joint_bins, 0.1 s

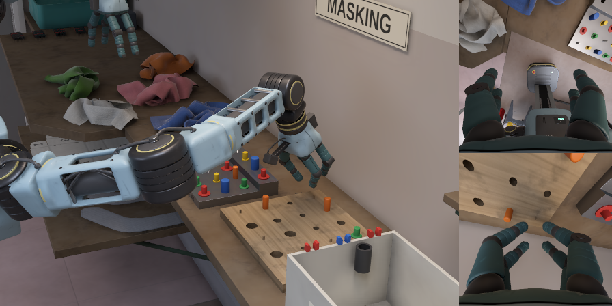R joints 120 61 -111 75 -83 73 102, 609 -429 83, 44 0 -90, -1 100 0, 21, tips 19 -19 131, 19 19 131, -19 19 131, -19 -19 131. L joints 148 5 -134 51 -27 106 -59, 487 103 271, 0 0 -100, 0 -100 0, 112, tips 19 66 131, 19 -66 131, -19 -66 131, -19 66 131. Torso joints 473. Base. Camera -342 -1242 667, 61 68 -40, 75 -67 0

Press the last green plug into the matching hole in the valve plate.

126 131 129 118 128 129 120 48 128 128 128 128 128 128 128 128 128 128 128 128 128 128 128 128 128 128 128 255 128 128 128 128 128 128 128 128 128 128 128 128 128 128 128 128
